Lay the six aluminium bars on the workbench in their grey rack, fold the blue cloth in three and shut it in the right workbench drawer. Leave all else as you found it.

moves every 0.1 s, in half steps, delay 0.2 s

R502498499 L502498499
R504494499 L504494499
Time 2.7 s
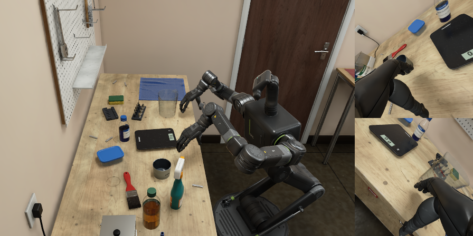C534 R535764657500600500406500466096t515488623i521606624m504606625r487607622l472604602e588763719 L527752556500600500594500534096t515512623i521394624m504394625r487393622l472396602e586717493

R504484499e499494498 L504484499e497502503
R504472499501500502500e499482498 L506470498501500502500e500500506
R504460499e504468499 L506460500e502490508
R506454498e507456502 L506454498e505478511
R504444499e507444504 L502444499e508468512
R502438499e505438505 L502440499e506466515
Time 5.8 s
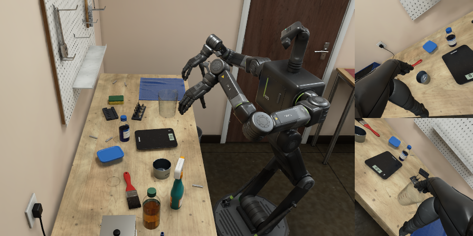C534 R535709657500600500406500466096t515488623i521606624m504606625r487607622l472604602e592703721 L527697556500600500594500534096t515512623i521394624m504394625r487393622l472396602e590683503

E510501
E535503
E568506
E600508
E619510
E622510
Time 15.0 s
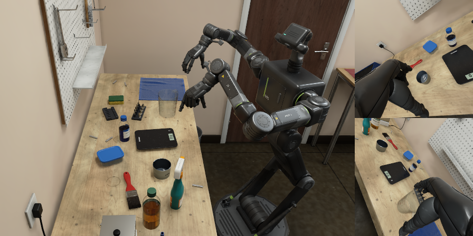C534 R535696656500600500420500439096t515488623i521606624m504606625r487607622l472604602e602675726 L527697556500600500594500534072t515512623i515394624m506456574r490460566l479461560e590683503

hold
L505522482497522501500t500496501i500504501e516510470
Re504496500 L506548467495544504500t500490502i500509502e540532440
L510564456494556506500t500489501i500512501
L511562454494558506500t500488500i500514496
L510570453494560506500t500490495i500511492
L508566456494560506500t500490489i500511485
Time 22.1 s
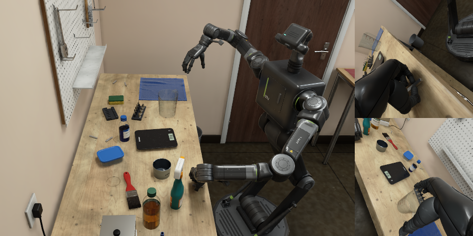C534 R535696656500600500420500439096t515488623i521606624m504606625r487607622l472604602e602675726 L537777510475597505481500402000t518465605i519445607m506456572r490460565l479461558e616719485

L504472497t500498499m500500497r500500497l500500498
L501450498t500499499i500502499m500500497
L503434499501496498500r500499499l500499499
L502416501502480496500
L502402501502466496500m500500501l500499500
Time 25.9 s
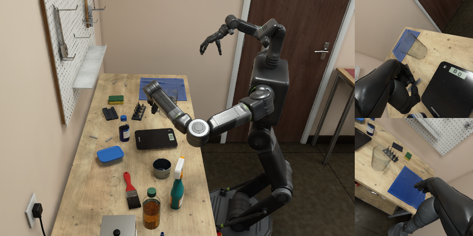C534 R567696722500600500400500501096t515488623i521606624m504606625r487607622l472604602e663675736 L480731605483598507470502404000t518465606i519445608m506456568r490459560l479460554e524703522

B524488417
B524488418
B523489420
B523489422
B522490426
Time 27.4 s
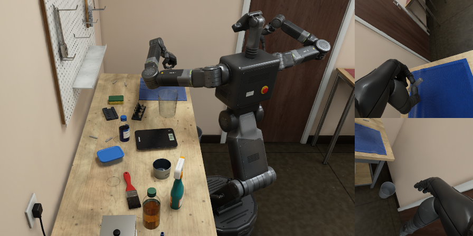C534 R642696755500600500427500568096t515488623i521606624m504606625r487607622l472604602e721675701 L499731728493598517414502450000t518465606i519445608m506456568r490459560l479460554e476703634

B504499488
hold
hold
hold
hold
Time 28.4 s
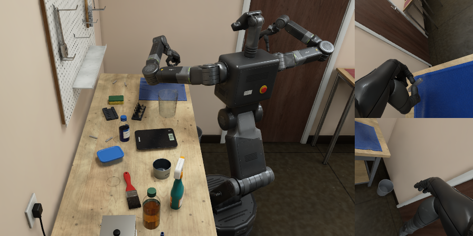C534 R648696755500600500431500572096t515488623i521606624m504606625r487607622l472604602e725675696 L503731736493598517411502454000t518465606i519445608m506456568r490459560l479460554e475703645

E585500
E590500
E574500
hold
hold
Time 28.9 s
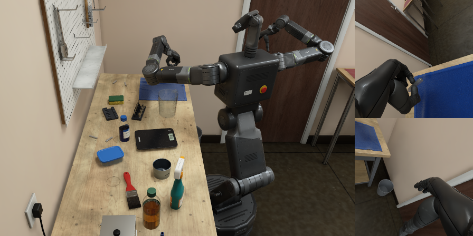C534 R648696755500600500431500572096t515488623i521606624m504606625r487607622l472604602e725675696 L503731736493598517411502454000t518465606i519445608m506456568r490459560l479460554e475703645

hold
hold
hold
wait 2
L474508478499488498500
L448518458500476496500
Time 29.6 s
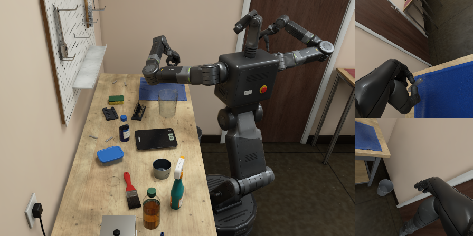C534 R648696755500600500431500572096t515488623i521606624m504606625r487607622l472604602e725675696 L503731736493598517411502454000t518465606i519445608m506456568r490459560l479460554e475703645

L423524441500466496500
L415528435501462493500
L410530430499460494500
L413530431499460494500
L414530433499460494500
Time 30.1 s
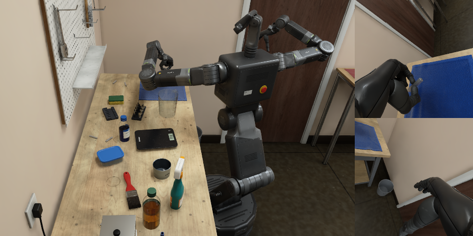C534 R648696755500600500431500572096t515488623i521606624m504606625r487607622l472604602e725675696 L488736724494599515425505434000t518465606i519445608m506456568r490459560l479460554e471704625

L415530435499460494500e495476414
L412530434499460494500e499474419
L411530432499460494500
L412530434499462494500
L412532434499460494500
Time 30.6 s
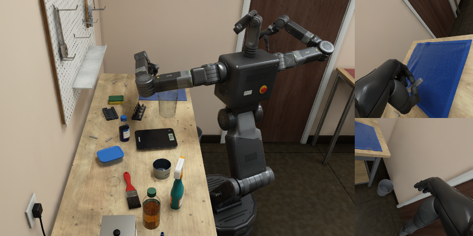C534 R648696755500600500431500572096t515488623i521606624m504606625r487607622l472604602e725675696 L468743709494599512450508414000t518465606i519445608m506456568r490459560l479460554e469700608

L412530434500460496500
L412530434500460496500
L412530434499460494500
L412532434499460494500
L412530434499460494500
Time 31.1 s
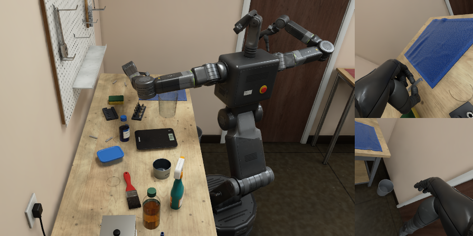C534 R648696755500600500431500572096t515488623i521606624m504606625r487607622l472604602e725674696 L446751692495599510482509402000t518465606i519445608m506456568r490459560l479460554e471695594

L413530435499460494500
L413530435497460495500
L415530435498460496500
L416530436500460496500
L418530437500462496500
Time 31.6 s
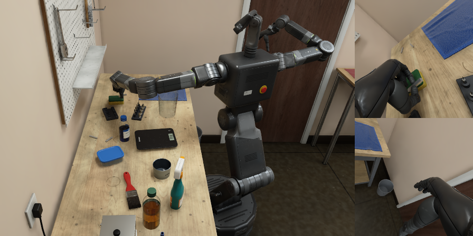C534 R648696754500600500431500572096t515488623i521606624m504606625r487607622l472604602e725674696 L422760673499600508521508403000t518465606i519445608m506456568r490459560l479460554e473692588

L436534453498474496500
L459534470499486498500
L481524485t499498500i501504498
hold
Li500503499
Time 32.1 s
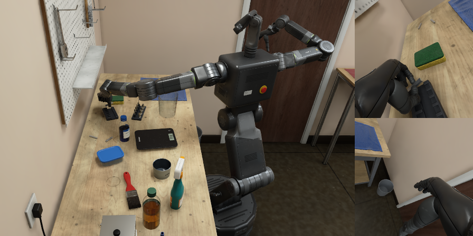C534 R647696754500600500431500572096t515488623i521606624m504606625r487607622l472604602e725675696 L406768661500600508543507410000t518465606i519445608m506456568r490459560l479460554e472697591

hold
L501498502
L504500503500498500500
L506500503500494500500
L508500502500494500500
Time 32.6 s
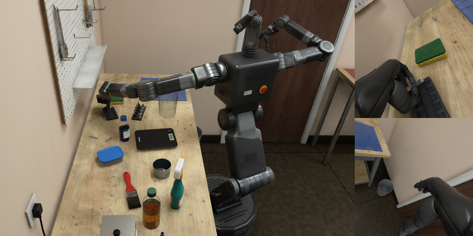C534 R648696754500600500431500572096t515488623i521606624m504606625r487607622l472604602e725675696 L406769661500600508543507410000t517465606i519446608m506456568r490459560l479460554e472697591

L506498503500494500500
L506500503
L504504503
L501506502
L501508502
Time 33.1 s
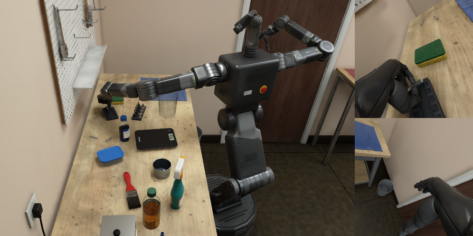C534 R648696754500600500431500572096t515488623i521606624m504606625r487607622l472604602e725675696 L407769661500600508547507412000t517465606i519446608m506456568r490459560l479460554e473696589

L500508500
L500508500
L501506502
hold
hold
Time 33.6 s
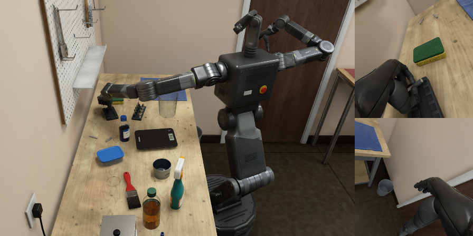C534 R647696754500600500431500572096t515488623i521606624m504606625r487607622l472604602e725675696 L407772661500600508547507412000t517465606i519446608m506456568r490459560l479460554e473697590

hold
hold
hold
L501496502
L502496504
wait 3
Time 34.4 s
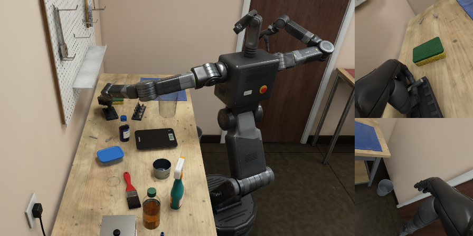C534 R647696754500600500431500572096t515488623i521606624m504606625r487607622l472604602e725675696 L408772661500600508547507412000t517465606i519446608m506456568r490459560l479460554e473697590

Lt500499500i500501499
Lt500499500i500501500
Lt500501500i500499500
Lt500502500i500498500
Lt500503500i500497500
Lt500503500i499497500
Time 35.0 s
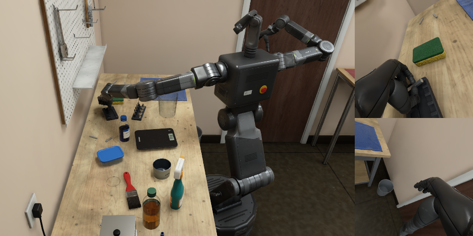C534 R647696754500600500431500572096t515488623i521606624m504606625r487607622l472604602e725675696 L408772661500600508547507412001t517466607i519445608m506456568r490459560l479460554e473697590

Lt500501500i499495500m500500502r500500502l500500502
Lt501499500m500501503r500500504l500501503
L500496500m500500505r500501504l501502503
Lm500501503r500500502l501501503
L501492502m500500502r500500502l500500502
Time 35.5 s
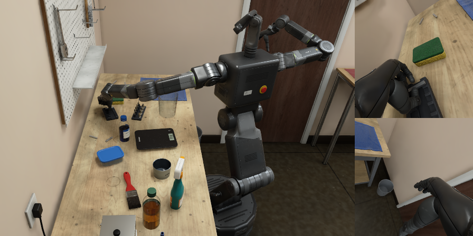C534 R647696754500600500431500572096t515488623i521606624m504606625r487607622l472604602e725675696 L408772661500600508547507412005t517468607i518439608m506457570r490459562l478460556e473697590

L501490502m500500502
L504482503l500500501
L510470501m500499501
L533466503500502500500
L566476501498504501500
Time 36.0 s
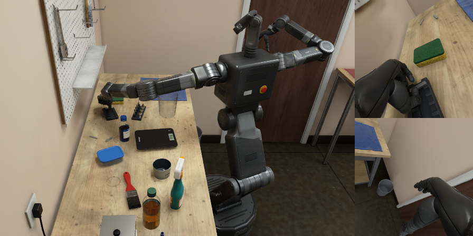C534 R647696754500600500431500572096t515488623i521606624m504606625r487607622l472604602e725675696 L408770661500600508547507412005t517468607i518438608m506457574r490460566l479461559e473696589

L592490494497508499500
L600494478497510499500
L574492451497510499500e521434459
L528488421497510499500e524450460
L485486404497510499500e525470462
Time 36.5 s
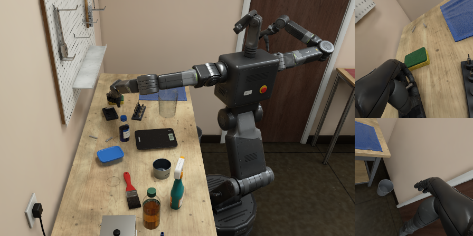C534 R648696754500600500431500572096t515488623i521606624m504606625r487607622l472604602e725675696 L424765659500600507543506410005t517468607i518438608m507456574r490460566l479461560e475682581

L463484397497510499500e520484469
L458488397497510499500e517496473
L459490395497510499500e517506473
L469496396496510500500e520516469
L478502396496510500500e521522468
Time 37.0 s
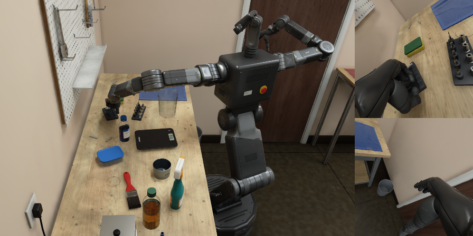C534 R647696754500600500431500572096t515488623i521606624m504606625r487607622l472604602e725675696 L422762633500600504534504406005t517468607i518438608m507456574r490460566l479461560e482674570

L485508392496510500500e521524471
L491514391496508500500e521528471
Re500498500 L494516392496508502500e518536474
Re500498500 L495516394498508501500e516542480
Re502502499 L496520412497508499500e509544488
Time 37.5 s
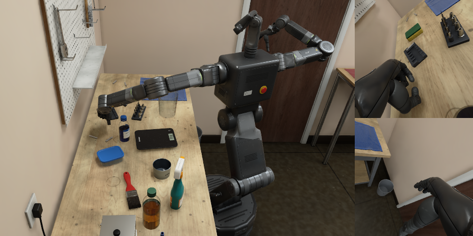C534 R648696754500600500431500572096t515488623i521606624m504606625r487607622l472604602e725675696 L417763609500600502527502404005t517468607i518438608m507456574r490460566l479461560e485679564

L497526436e502540499
L499526464e497528504
L500514487
hold
hold
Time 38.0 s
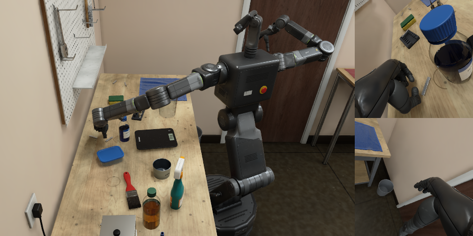C534 R647696754500600500431500572096t515488623i521606624m504606625r487607622l472604602e725675696 L416769588500600501523500403005t517468607i518438608m507456574r490460566l479461560e488689562

hold
L500474516e510496490
L501452536e517490482
L501458570496498505500
L504480596493494508500
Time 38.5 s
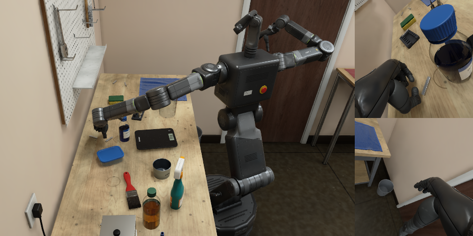C534 R647696754500600500431500572096t515488623i521606624m504606625r487607622l472604602e725675696 L416767590500600500523500403005t517468607i518438608m507456574r490460566l479461560e488689562

L503492616492492511500
L503494616491490512500
L502496617491490512500
L503496614492492511500
L501492615494492510500
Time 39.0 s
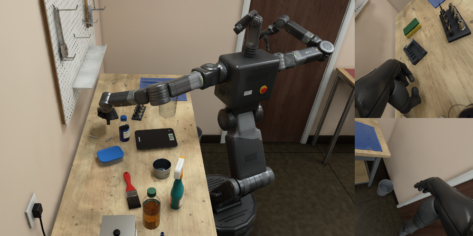C534 R647696754500600500431500572096t515488623i521606624m504606625r487607622l472604602e725675696 L416763616492599492530495405005t517468607i518438608m507456574r490460566l479461560e487683563

L498488615493492508500
L489488615493492508500
L480492611493492508500
L470500605493492508500
L464510599491492509500
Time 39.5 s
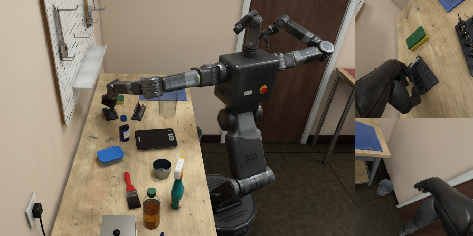C534 R648696754500600500431500572096t515488623i521606624m504606625r487607622l472604602e725675696 L415761642485598486535492407005t517468607i518438608m507456574r490460566l479461560e480682573

L470522575
L480526552496496505500
L490520524
hold
hold
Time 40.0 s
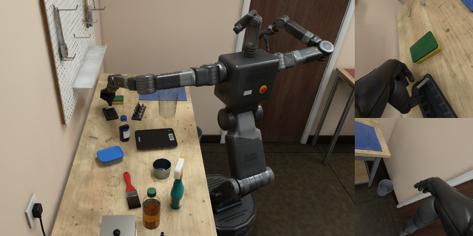C534 R647696755500600500431500572096t515488623i521606624m504606625r487607622l472604602e725674696 L408766661482596480541489409005t517468607i518438608m507456574r490460566l479461560e471689592

hold
hold
L522502504496500497500
L546506505491502496500
L555508505488502495500
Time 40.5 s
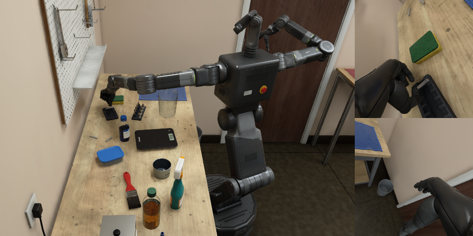C534 R648696754500600500431500572096t515488623i521606624m504606625r487607622l472604602e725674696 L408766661481596480541489409005t517468607i518438608m507456574r490460566l479461560e471689592

L549508503488500495500
L533504503493500495500
L514502501
hold
hold
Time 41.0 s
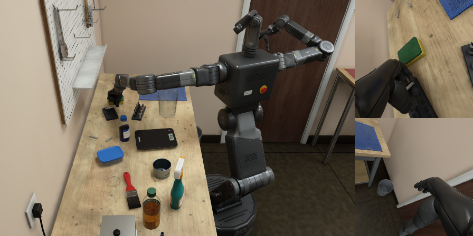C534 R648696754500600500431500572096t515488623i521606624m504606625r487607622l472604602e725675696 L419768661485595473539481410005t517468607i518438608m507456574r490460566l479461560e472688590

hold
L499506503498500501500
L499512503
L499514503
L498512501
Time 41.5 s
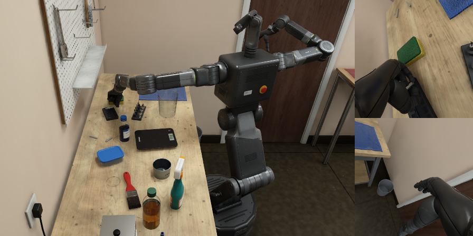C534 R648696754500600500431500572096t515488623i521606624m504606625r487607622l472604602e725675696 L419769661485595473539480410005t517468607i518438608m507456574r490460566l479461560e471688591

L496506500
L492502498
L492498498
L492498498
L493498499
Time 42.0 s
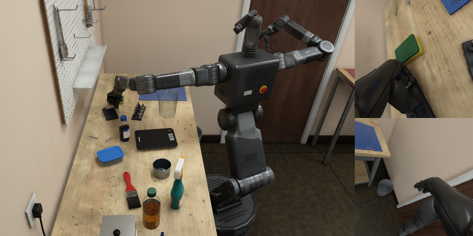C534 R647696754500600500431500572096t515488623i521606624m504606625r487607622l472604602e725675696 L417771661485595472539480410005t517468607i518438608m507456574r490460566l479461560e471689592

L495498498
L496498497
L497498499
hold
hold
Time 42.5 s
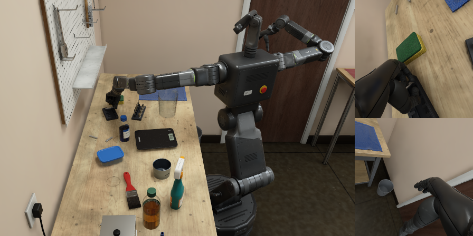C534 R647696754500600500431500572096t515488623i521606624m504606625r487607622l472604602e725675696 L416771660485595472539480410005t517468607i518438608m507456574r490460566l479461560e471689592

L503496501
L504490503
L504480503
L504472503
L503468501
L503466501
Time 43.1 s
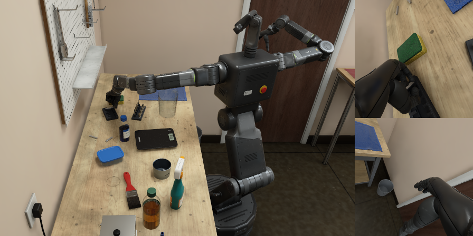C534 R647696754500600500431500572096t515488623i521606624m504606625r487607622l472604602e725675696 L416769660485595472539480410005t517468607i518438608m507456574r490460566l479461560e471689591

L501478502
L501490502
hold
hold
E508500
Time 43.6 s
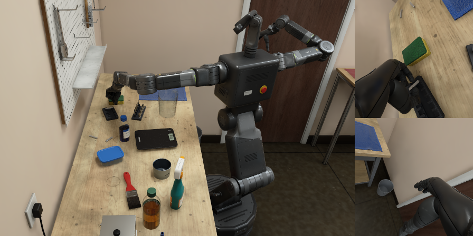C534 R648696754500600500431500572096t515488623i521606624m504606625r487607622l472604602e725675696 L417764660485595472539480410005t517468607i518438608m507456574r490460566l479461560e472688590

E527500
E547500
E554500
E541500
hold
hold
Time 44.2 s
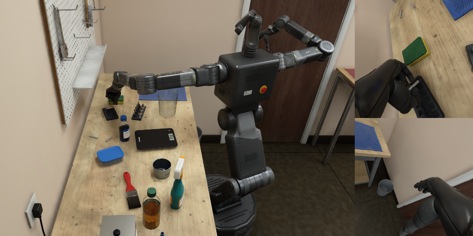C534 R648696754500600500431500572096t515488623i521606624m504606625r487607622l472604602e725675696 L417764660485595472539480410005t517468607i518438608m507456574r490460566l479461560e472688590

hold
hold
hold
hold
L503466497t500502500i500498500
L506432490t499508500i499493499
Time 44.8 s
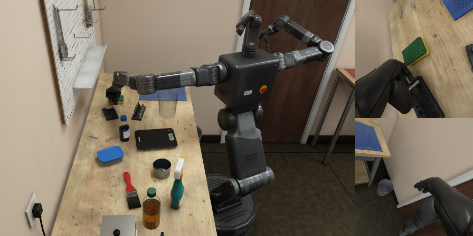C534 R648696754500600500431500572096t515488623i521606624m504606625r487607622l472604602e725675696 L417764660485595472539480410005t517468607i518438608m507456574r490460566l479461560e472688590

L515404477503500497500t499509501i499492499
L523398463505502497500
L527400445507504496500t500503499
L523416432507506494500e536488426
L514446412507506494500t500500499e545494426
